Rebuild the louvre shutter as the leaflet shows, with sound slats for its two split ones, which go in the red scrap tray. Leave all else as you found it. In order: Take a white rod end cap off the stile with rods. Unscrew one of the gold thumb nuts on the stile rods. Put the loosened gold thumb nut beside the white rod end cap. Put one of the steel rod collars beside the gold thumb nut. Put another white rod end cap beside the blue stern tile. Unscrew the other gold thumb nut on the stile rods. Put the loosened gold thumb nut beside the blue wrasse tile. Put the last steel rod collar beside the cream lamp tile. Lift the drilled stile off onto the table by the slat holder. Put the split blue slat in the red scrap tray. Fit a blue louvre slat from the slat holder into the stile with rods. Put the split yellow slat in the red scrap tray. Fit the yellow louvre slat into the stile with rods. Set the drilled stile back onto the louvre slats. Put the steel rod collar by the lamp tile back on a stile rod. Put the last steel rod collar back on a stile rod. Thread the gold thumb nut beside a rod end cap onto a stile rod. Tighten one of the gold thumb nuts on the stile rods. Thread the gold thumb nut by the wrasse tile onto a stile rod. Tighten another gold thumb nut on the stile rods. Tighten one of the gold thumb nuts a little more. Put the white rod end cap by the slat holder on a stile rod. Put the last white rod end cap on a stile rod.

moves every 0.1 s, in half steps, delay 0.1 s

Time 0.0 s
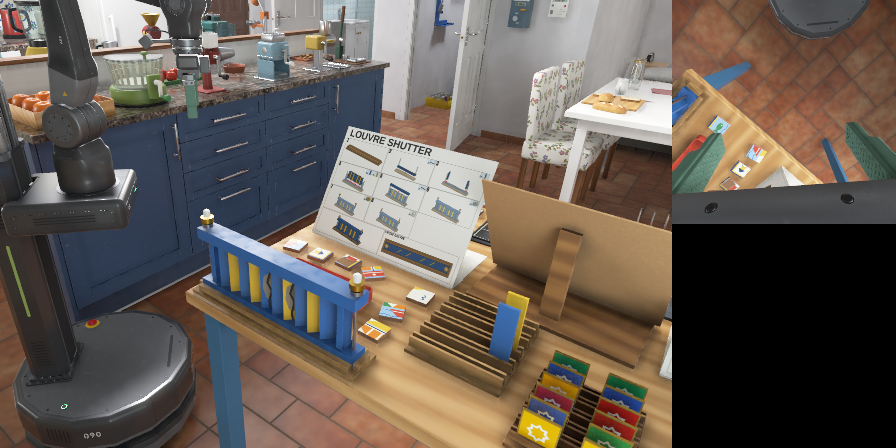C527 R417574540500600500477500597110e336484572

hold
R499500502 B499498501
B498492502
B496485505
R499500496 B495477507
B493469510
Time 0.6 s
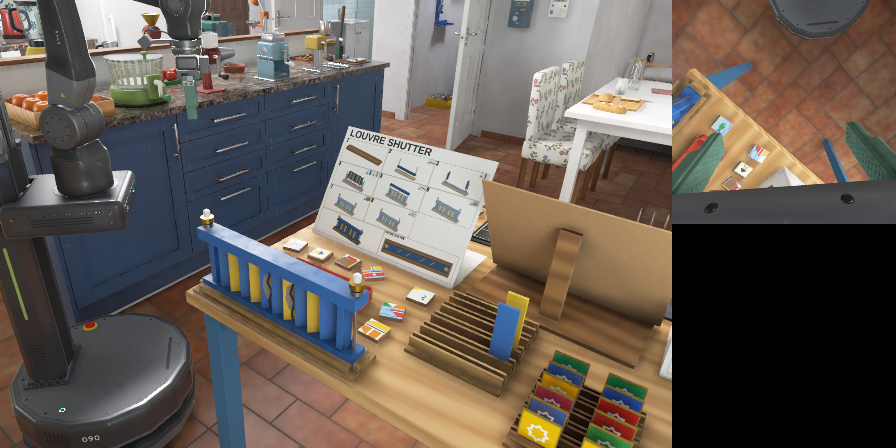C527 R417574535500600500476500597110e336484566

B491463512
B489457514
B488451515
B487445517
B487441518
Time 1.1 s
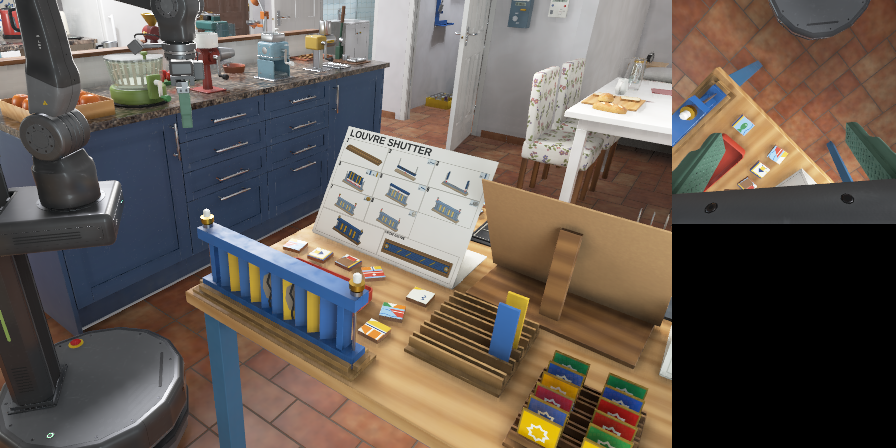C527 R419574515500600500471500596110e336484542

B486438520
B485435521
B484433521
B484432521
B484432522
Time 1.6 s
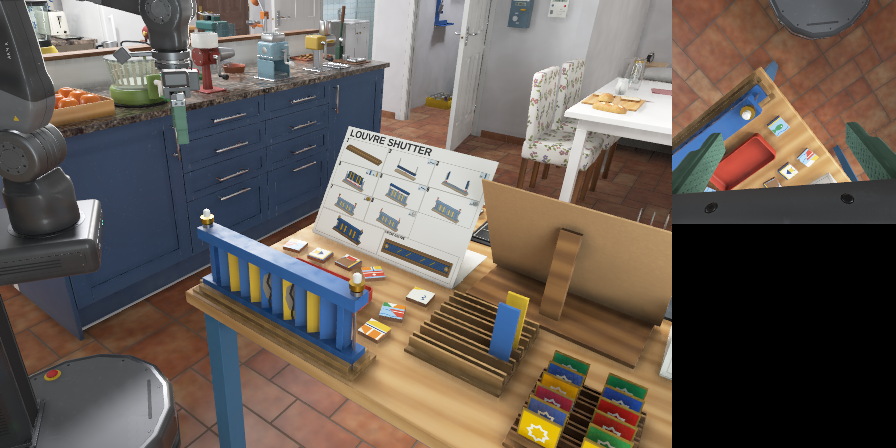C527 R424574487500600500463500593110e339484507

B485432522
B485434521
B485437520
B486440519
B487443518
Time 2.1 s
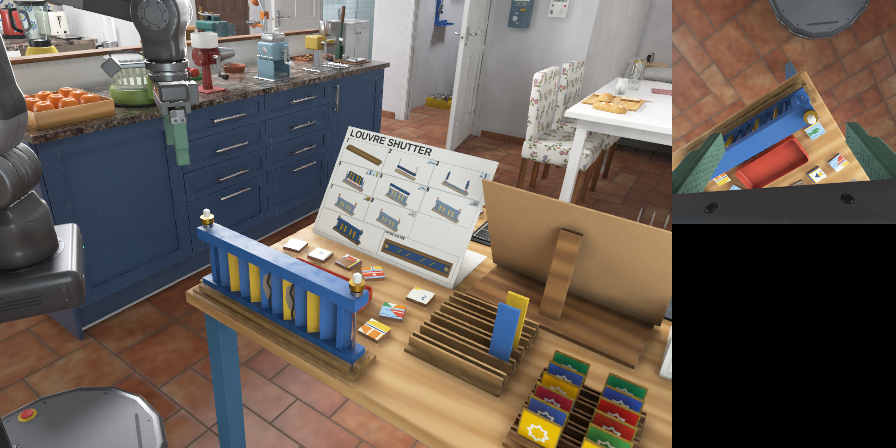C527 R431574459500600500456500590110e345484473

B488448516
B489454514
B490460513
B492467511
B493474508
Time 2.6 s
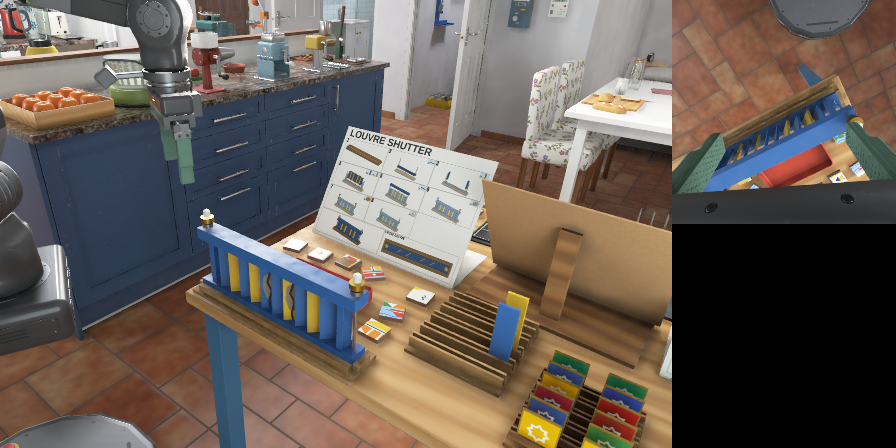C527 R437574440500600500451500587110e350484450

B495481506
B497488504
hold
B500495503
B500488509
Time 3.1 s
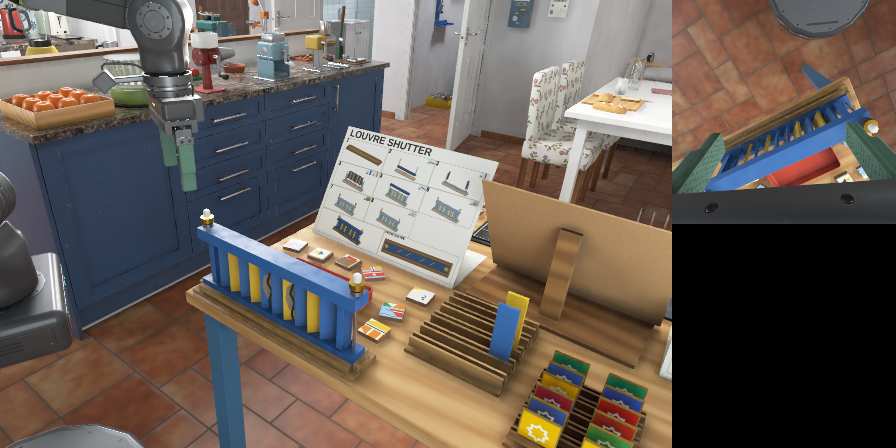C527 R439574437500600500450500586110e352484444

B500479515
B501471520
B501464525
B501457531
B501451536
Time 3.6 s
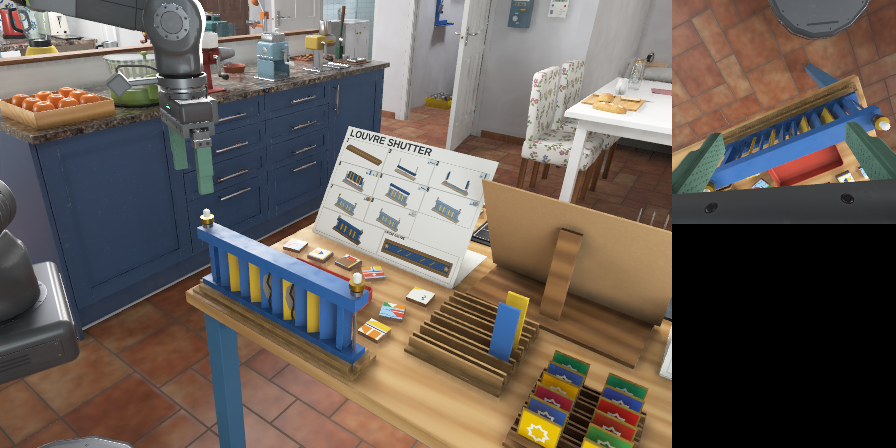C527 R447574431500600500443500582110e361484431

B502445539
B503440542
B503436545
B503434548
B503432549
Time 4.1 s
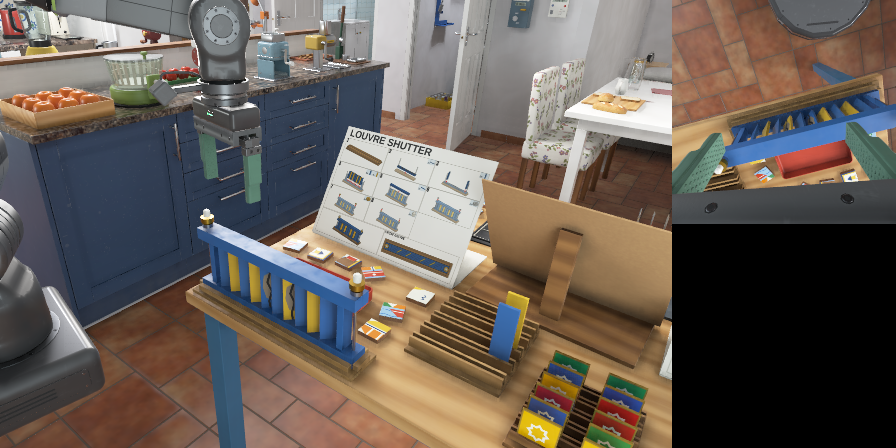C527 R466574423500600500430500571110e380484409

B503431549
B503431549
B503432549
B503434548
B502437545
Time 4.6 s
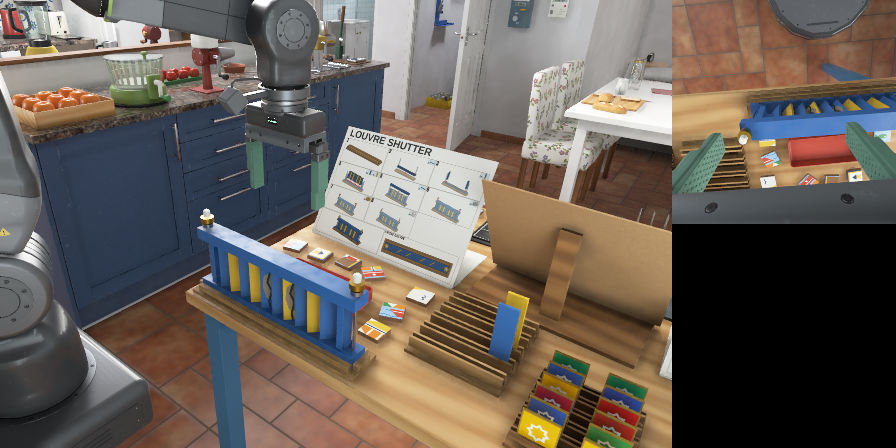C527 R488574418500600500418500557110e406484388

B502440542
B502445539
B502451535
B501458531
B501464526
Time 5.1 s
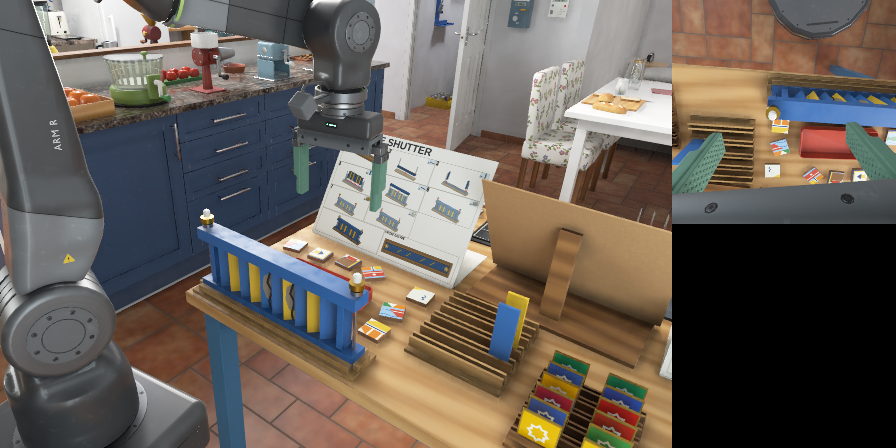C527 R505574417500600500410500544110e428484376

B500471520
B500480514
B500488509
hold
hold
